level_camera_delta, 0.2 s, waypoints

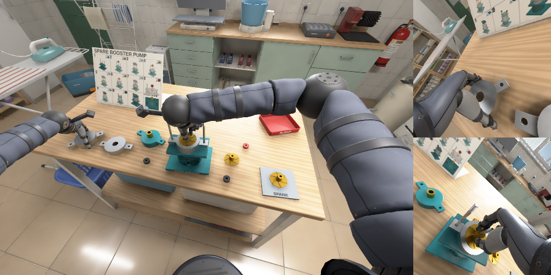R -70 431 405, 0 100 0, 13 0 99, 14, tips 15 30 124, 24 59 126, 7 60 125, -10 40 64, -21 39 58. L -561 565 509, 0 100 0, 54 0 -84, 96, tips 15 12 123, 22 -105 124, 4 -106 125, -13 -107 122, -28 -104 102. Base. Head -6 48. Camera 586, 0 74 67, 100 0 0

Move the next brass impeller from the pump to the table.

R500499500500500500486t502515496i498492498m500495498r500500497l501500498 L500487500t500501500i500500500m500500500r500500500l500500500 B500500500
